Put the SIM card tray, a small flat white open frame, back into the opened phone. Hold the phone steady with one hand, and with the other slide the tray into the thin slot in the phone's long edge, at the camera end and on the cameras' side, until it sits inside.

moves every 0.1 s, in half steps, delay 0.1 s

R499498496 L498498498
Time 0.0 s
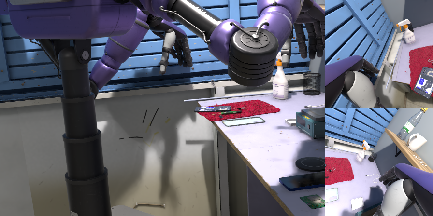C514 R615560647500600499563500578168t526482716i537682718m507683719r478684713l451681680e547538520 L507577755500600500437500422168t526518716i537318718m507317719r478316713l451319680e402590725

Ri499500500m500497500
R498498500i496500500m500466497r500482502l500496502
Ri493500499m501423474r501428488l503461511
Ri491500499m503405433r503397448l510407492
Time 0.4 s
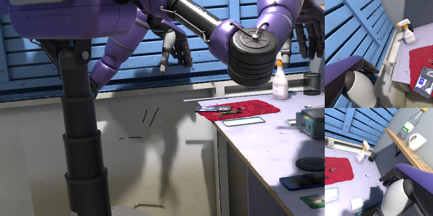C514 R615560647500600499563500578155t526482716i533682718m507644714r478657714l452670685e547538520 L507577755500600500437500422168t526518716i537318718m507317719r478316713l451319680e402590725

Rm503432425r504412407l513394444
Rm503471446r503459419l507434419
Rr502492457l503481435
Rm501498489l500501477
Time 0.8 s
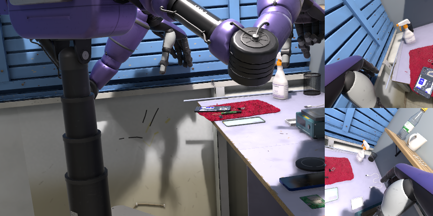C514 R615560647500600499563500578122t526481716i527682717m511576638r482570619l462568613e547538520 L507577755500600500437500422168t526518716i537318718m507317719r478316713l451319680e402590725

Rm500500492r501500497l501500497
R495502503t500505501i500487502r500501498l501501496 L496500497
R485512520500502500500t500512501i500481502 L493502493500502500500e497500518
R474526539500504500500t500512501i500483501 L486506486500504500500e490504529
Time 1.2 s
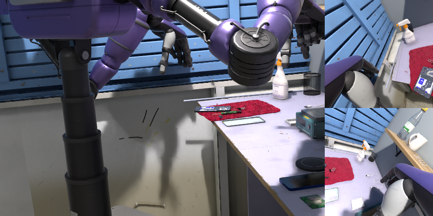C514 R614561649500600499563501577110t526487717i527670719m511576630r483570616l463569606e548537520 L506577754500600500437500422168t526518716i537318718m507317719r478316713l451319680e401590726

R465540558502506500500t500513500i500488500 L477512477500506500500e480508525
R460548567502508498500t500513500i500488500 L471518465498508502500e472514510
R460548567504506499500t500513500i500487500 L464522456498510502500e466516499
R461544561506504499500t500513500i500487500 L458526452498512502500e462518497
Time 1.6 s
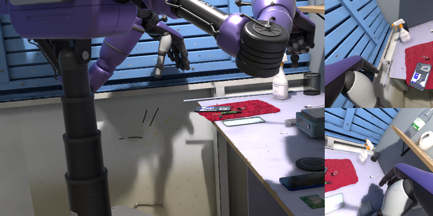C514 R607572664499600498568502573084t527504717i527653719m511576630r483570616l463569605e556532524 L500581747500600500433500426168t526518716i537318718m507317719r478316713l451319680e393594728

R464538553506504499500t500513500i500487500 L453528447497514504500e456520500
R467534550506504499500t500512500i500487500 L450530442495516505500e455518506
R471530546508504499500t500511500i500488500e537492536 L448532440495516505500e454516514
R474528541508504499500t500511500i500488496 L448534440495516505500e452516521
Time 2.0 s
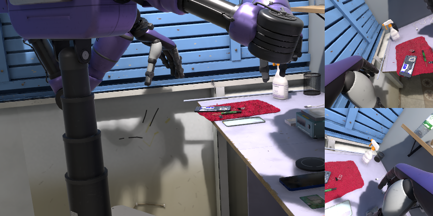C514 R600580676499600497571502571061t527519717i527636719m511576630r483570616l463569605e565526530 L490588735500600500425500434168t526518716i537318718m507317719r478316713l451319680e380599728

R475526535508504499500t500511500i500488489 L450534438495516505500e458512528
R477524533t499510500i501488482 L452532443495516505500e462506539
R477524533508502501500t500510495i502489483 L455530447493516507500e467504532
R479524535t500510489i502490490 L458526452493514507500e470506512
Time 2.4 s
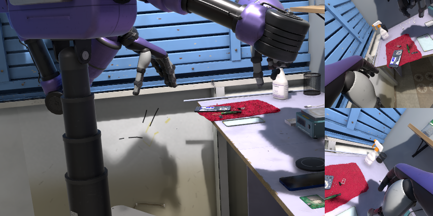C514 R596586684499600499573501568039t526532717i528620701m511576630r483570616l463569605e570529537 L479595723499600500418499443168t526518716i537318718m507317719r478316713l451319680e368602735

R476528539506504501500t502510485i502490497 L466522457495512505500
R471532544t501509483i501490500 L471518465495508505500
R466538554504504501500t502511488i501494499 L479514477495506505500
R463544563504506501500t501509494i500494500 L488508486
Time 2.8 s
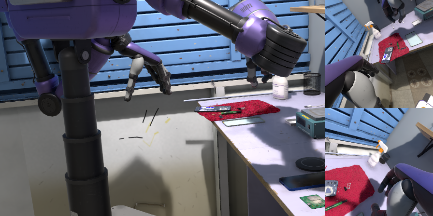C514 R590593694499600500575501566021t528546697i530609699m511576630r483570616l463569605e570543549 L473599715496600498414496449168t526518716i537318718m507317719r478316713l451319680e362603734

R459548571504506501500t501508498i500495499 L495504493498502502500
R457550573504506501500i500495500
R455552574506508499500t500504500
R458550571506506499500t500505500 L498498498
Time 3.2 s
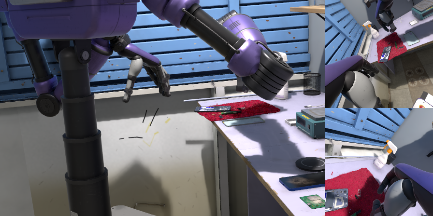C514 R581605711498600501579501561011t529553695i530605698m511576630r483570616l463569605e564563568 L472600714496600497414495450168t526518716i537318718m507317719r478316713l451319680e361603734

R466538554504504499500t501505500i501499499
R479522535t500505500m499500501
R488510516504500501500t500504500i501499500
Rt500500499i501497499m499500499r500500499l500500499
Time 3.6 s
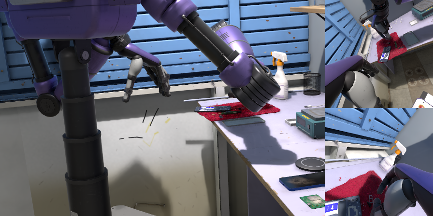C514 R576611719499600502581500559005t529559696i531604698m510576630r483570616l463569605e560571578 L472599714496600497414495450168t526518716i537318718m507317719r478316713l451319680e361603733

Rt500499500i500499500m500501500l500499500
R498498498502500500500t500501499i500498499m500501500l500500499
R498498498t500500501i500501501l501500500 L498500498
Rt500502500i500499500
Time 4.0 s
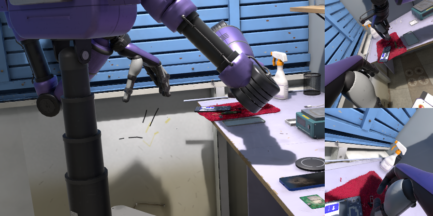C514 R576611720499600503581499559004t529560695i532603698m510576630r483570615l462569604e560571577 L472599714496600497414495450168t526518716i537318718m507317719r478316713l451319680e361603733

Ri500501500r500500501
R499498496t500501500 L499498496
R499496496 L497498495
hold
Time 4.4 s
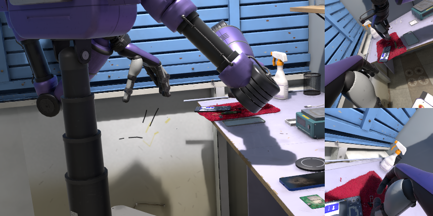C514 R576611719499600503581499559004t529560695i532604698m510576630r483570616l463569604e560571577 L472599714496600497414495450168t526518716i537318718m507317719r478316713l451319680e361603733

hold
hold
Lt502499500i500498499
Lt542473504i502483493m500491499r500498499
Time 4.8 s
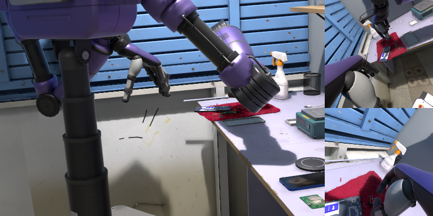C514 R576611719499600503581499559004t529560696i532604698m510576630r483570616l463569604e560571577 L472599714496600497414495450168t527518716i537318718m507317719r478316713l451319680e361603733

Lt591423489i504467484m500470495r498482494l497495497
Lt601373456i508446465m500442481r496462484l492490494
Lt551348423i508452463m501431466r494451475l485477482
Lt482371425m501455473r493452467l482467469
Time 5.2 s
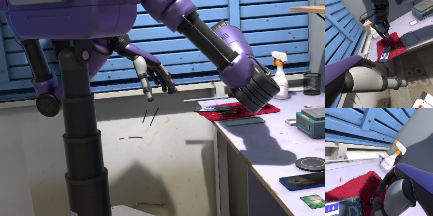C514 R576611719499600503581499559004t529560696i532604698m510576630r483570616l463569604e560571577 L472599714496600497414495450107t639394676i544264686m507258701r474279698l443309674e361603733

Lt460425454i502490489m501481484
Lt472473486i501494492m500490489r497484484l493487485
Lt490494498l498498496
R498500498 Lt495496498r500497497l500501500
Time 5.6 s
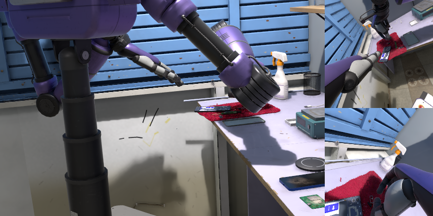C514 R576611719499600503581499559004t529560696i532604698m510576630r483570616l463569604e560571577 L472599714496600497414495450053t601321632i547250671m508233680r469248672l430285650e361603733

Re502496514 L498502498t499499499e499492508
R498500498e498488512 Lt502500499e490482511
Re494482511 Lt501501500e482474510
Re491478509 Le477470509
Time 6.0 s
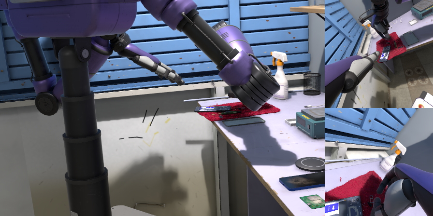C514 R576611719498600503581500559004t529560696i532604698m510576630r483570616l463569604e559567576 L472600714495600497414494450053t601320630i547249669m508232678r469246671l430285649e359600734

Re491478509 L498498498t496498500e477468509
R500498498e490482511 Le480472509
Ri499500500m501500500e494488511 L498498500e485480508
R498498498 Lt496499500e493488507
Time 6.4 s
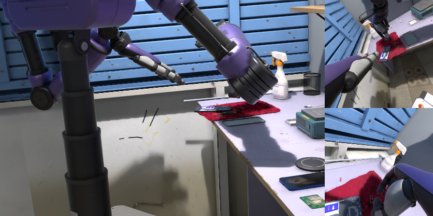C514 R576611719498600503581500559004t529560696i532604698m510576630r483570616l463569604e558562575 L472599714495600497414494450052t598318630i547249669m508232678r469246671l430285649e354595734

Lt501501500
Lt501500500
hold
hold
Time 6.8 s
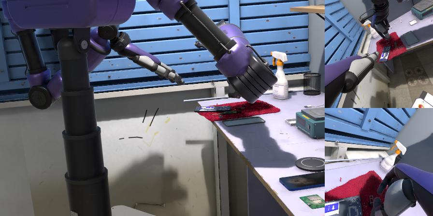C514 R576611719499600503581499559004t529560696i531604698m511576630r483570616l463569604e557562574 L472599714495600497414495450052t598318630i547249669m508232678r469246671l430285649e353594734

R498498498500502500500 Lt499500500
R498500498500508500500
R498504498500516500500
R498508500500526500500
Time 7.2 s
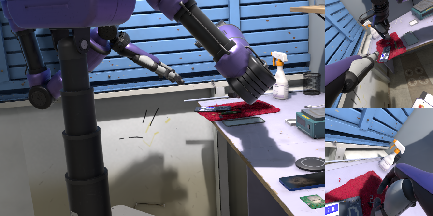C514 R576611719498600504584500554004t529560696i531604698m511576630r483570616l463569604e555564576 L472599714496600497414495450052t597318630i547249669m508232678r469246671l430285649e353594734

R498510500498532500500
R498510502498532498500
R498508502498532498500
R498510502496534497500
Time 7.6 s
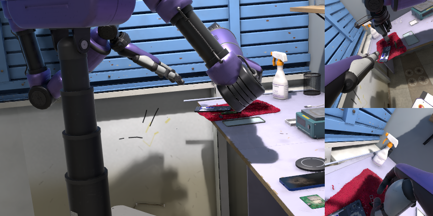C514 R576614719499600505595500531004t529560696i531604698m511576630r483570616l463569604e548572584 L472599714496600497414495450052t597318630i547249669m508232678r469246671l430285649e353594734

R498510502496534499500
R497510504496532499500e477526574 L498500498
R500510502496532497500e479520574
R500510502496534497500e477520576
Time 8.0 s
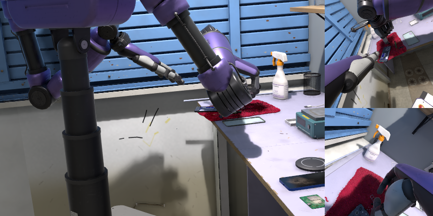C514 R577616720500600505600500505004t529560696i531604698m511576630r483570616l463569604e541578596 L472599714496600497414495450052t597318630i547249669m508232678r469246671l430285649e353594734

R498510502498534500500
R498508502498530500500
R500506502496526499500
R500504502498520500500e467516560
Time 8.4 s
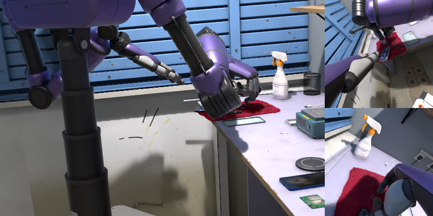C514 R577619720501600504598500481004t529560696i531604698m511576630r483570616l463569604e534583606 L472599714496600497414495450052t597318630i547249669m508232678r469246671l430285649e353594734

R500504502498516498500e445524557
R498504500498518498500e418532565
R498504500498522498500e402532575
R496508499499526496500e399526583
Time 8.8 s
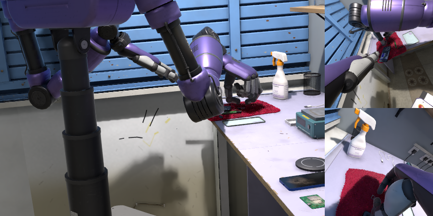C514 R577620720499600504594502467004t529560696i531604698m511576630r483570616l463569604e517589617 L472599714495600497414495450052t597318630i547249669m508232678r469246671l430285649e353594734

R496510499499528494500e409516582
R496508499497524493500e435506572
R496504499497516493500e460498555
R498502500497508495500
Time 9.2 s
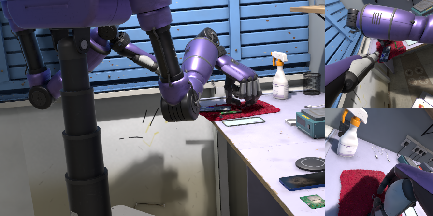C514 R577622720501600503587501451004t529560696i531604698m511576630r483570616l463569604e501592628 L472599714496600497414495450052t597318630i547249669m508232678r469246671l430285649e353594734

hold
hold
R500498498500500498500
R498500498
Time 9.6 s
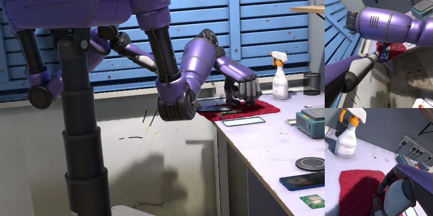C514 R577622720502600503587500450004t529560696i531604698m511576630r483570616l463569604e500592629 L472599714496600497414495450052t597318630i547249669m508232678r469246671l430285649e353594734

R499508496
R497514493
R497514493502500498500
R497510495
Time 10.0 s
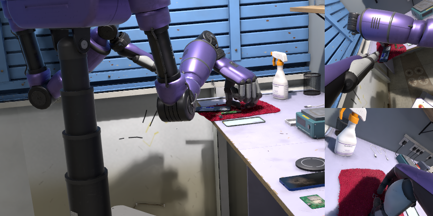C514 R576625720502600503587500450004t529560696i531604698m511576630r483570616l463569604e499593627 L472599714496600497414495450052t597318630i547249669m508232678r469246671l430285649e353594734

R497506495i499499500
R499506496
R499506496
Ri499500501
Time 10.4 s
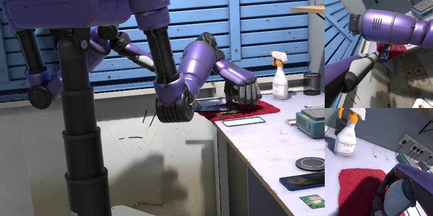C514 R577625719503600504587499450004t530560695i531603697m511576630r483570616l463569604e498593627 L472599714496600497414495450052t597318630i547249669m508232678r469246671l430285649e353594734

hold
hold
hold
R496504497t499501501
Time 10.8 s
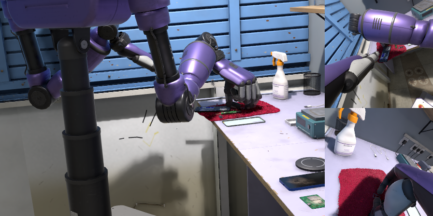C514 R576625719503600504587499450004t530560695i531603697m511576630r483570616l463569604e498593627 L472599714496600497414495450052t597318630i547249669m508232678r469246671l430285649e353594734

R496502497i499501502
hold
hold
R499502496t499500500
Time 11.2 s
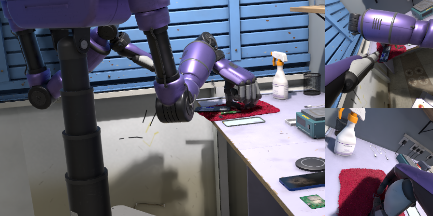C514 R576625719503600504587499450003t530561696i530604698m511576630r483570616l463569604e498593627 L472599714496600497414495450052t597318630i547249669m508232678r469246671l430285649e353594734

hold
hold
hold
R498502498t500505500i501494500
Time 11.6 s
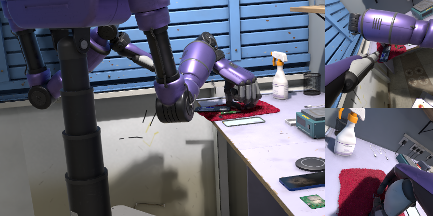C514 R576625719503600504587499450003t529561696i530604699m511576630r483570616l463569604e498593627 L472599714496600497414495450052t597318630i547249669m508232678r469246671l430285649e353594734

hold
hold
Rt500504499i500500499
hold
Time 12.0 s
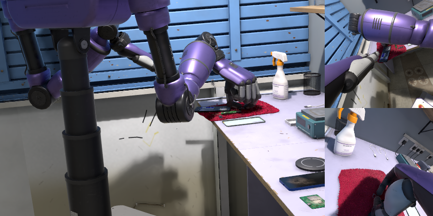C514 R576625719503600504587499450000t529565696i531600699m511576630r483570616l463569604e498593627 L472599714496600497414495450052t597318630i547249669m508232678r469246671l430285649e353594734

Rt500504499
R498500500
Rt500504500
hold
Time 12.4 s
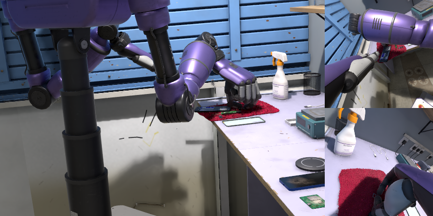C514 R576625719503600504587499450000t529568696i531601698m511576630r483570616l463569604e498593627 L472599714496600497414495450052t597318630i547249669m508232678r469246671l430285649e353594734

Rt500503500
R498502498t500504500
Rt500504500
Rt500504500
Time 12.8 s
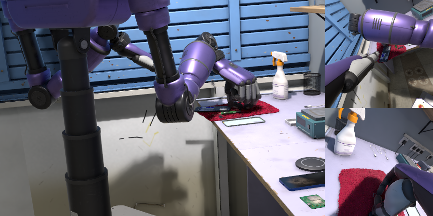C514 R576625719503600504587499450000t529571696i531601698m511576630r483570616l463569604e498593627 L472599714496600497414495450052t597318630i547249669m508232678r469246671l430285649e353594734

Rt500501499i500498500m500500499r500500499l500500499
Rt500503498i500495499m500499494r500500495l500500496
Rl501501495
R498500500m500499494r500500495
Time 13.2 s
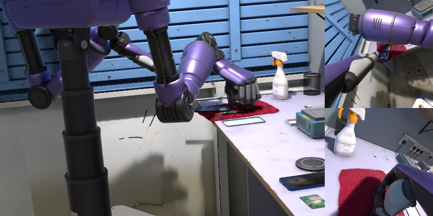C514 R576625719503600504587499450000t529572695i531599698m511576625r483570612l463569601e498593627 L472599714496600497414495450052t597318630i547249669m508232678r469246671l430285649e353594734

R498500500m500500494r500500495l501501496
Rm500500494r500501495l501501496
Rm500500495r500501495l500501496
Rm500500495r499501495l500501496
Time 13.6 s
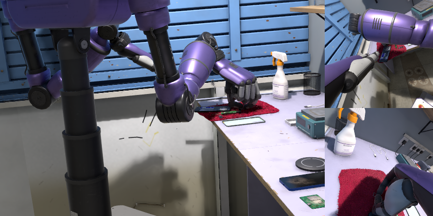C514 R576625719503600504587499450000t529572695i531599698m512576618r483571606l463571596e498593627 L472599714496600497414495450052t597318630i547249669m508232678r469246671l430285649e353594734

R498498500
R498490500m500501496r499502497l500501497
R498484500500496500500
R498478500500488500500m500502498r500502498
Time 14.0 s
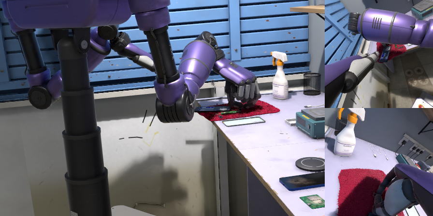C514 R576623719503600504587499451000t529572695i531599698m512577613r482572602l462572592e499593627 L472599714496600497414495450052t597318630i547249669m508232678r469246671l430285649e353594734

R498476498500480500500r500502498
R498478498500472500500
R500480500500466500500
R498484502502464500500e535496465
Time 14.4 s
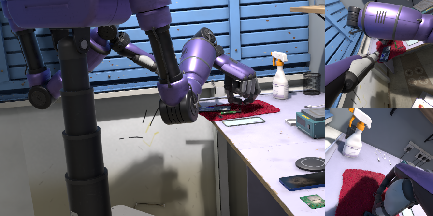C514 R576618720502600503595499470000t529572695i531599698m512578612r483574601l462572592e503593620 L472599714496600497414495450052t597318630i547249669m508232678r469246671l430285649e353594734

R497488504502464500500
R495494503502464500500
R495496503504464501500
R495498505504464501500
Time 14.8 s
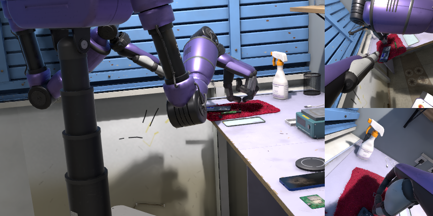C514 R575617721501600503600499499000t529572695i531599698m512578612r483574601l462572592e509592608 L472599714496600497414495450052t597318630i547249669m508232678r469246671l430285649e353594734

R497498506504464501500
R495498507504464501500e540488463
R495496507504466501500
R495496507504466501500
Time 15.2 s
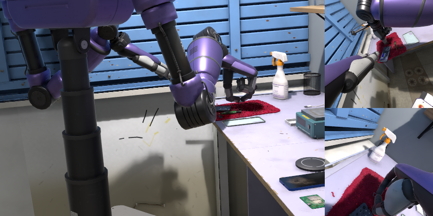C514 R574617723501600503596499527000t529572695i531599698m512578612r483574601l462572592e517590598 L472599714496600497414495450052t597318630i547249669m508232678r469246671l430285649e353594734

R495496509506464501500
R496496512506464503500
R496496512504464503500
R494496511504466501500
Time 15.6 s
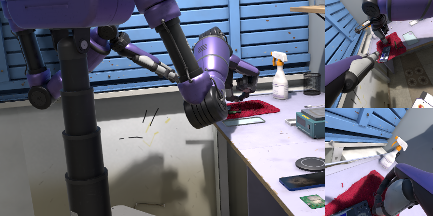C514 R573617726499600503585500553000t529572695i531599698m512578612r483574601l462572592e525586590 L472599714496600497414495450052t597318630i547249669m508232678r469246671l430285649e353594734

R492498511506466501500
R492498513506464503500e550472479
R496496514506464503500
R496496514506466501500
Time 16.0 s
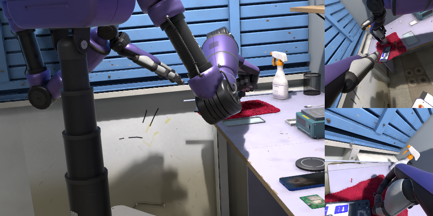C514 R572617729498600503567500575000t529572695i531599698m512578612r483574601l462572592e535579584 L472599714496600497414495450052t597318630i547249669m508232678r469246671l430285649e353594734

R494496513506466503500 L501500496
R492496513506466503500 L507500493
R496494514506466503500 L518502488500498500500
R496496514506466503500 L531504482500496502500
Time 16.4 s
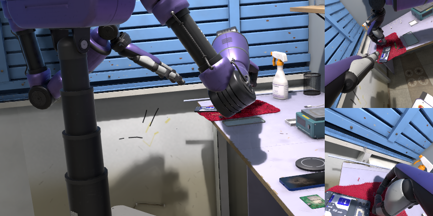C514 R570617733497600502543500590000t529572695i531599698m512578612r483574601l462572592e545573581 L474600713496600497414495449052t597318630i547249669m508232678r469246671l430285649e355594733

R494496513506466503500 L540508475500496502500
R494496513506464503500 L551510471500496500500e554492488
R496496514504466503500 L559512468500496500500e568486516
R496496514504466503500 L566512463500494500500e581478540
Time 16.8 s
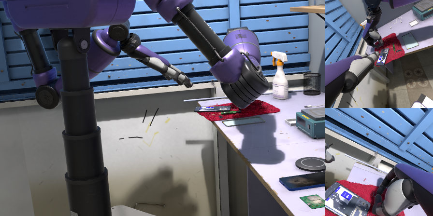C514 R569617736496600501516500599000t529572695i531599698m512578612r483574601l462572592e555566582 L485602707493600497416493446052t597318630i547249669m508232678r469246671l430285649e367592730

R496496512506466503500 L570514462498494500500e585470553
R494496511505466505500 L573516458496494497500e588462561
R494496511503466505500 L572518460496494497500e590456563
R495496509504466503500 L572518462496496499500e588450561
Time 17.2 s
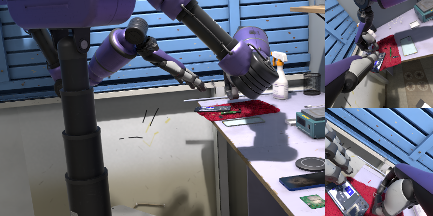C514 R567617739494600500487499599000t529572695i531599698m512578612r483574601l462572592e563561586 L501606698492600497420492441052t597318630i547249669m508232678r469246671l430285649e389584740

R495496507504466503500 L570520464494496499500e583448556
R495494507502466502500 L564520465494496497500e572450547
R495496507502466502500 L555522468495496495500e557456537
R495496505502468502500 L548522473493496495500e542462530
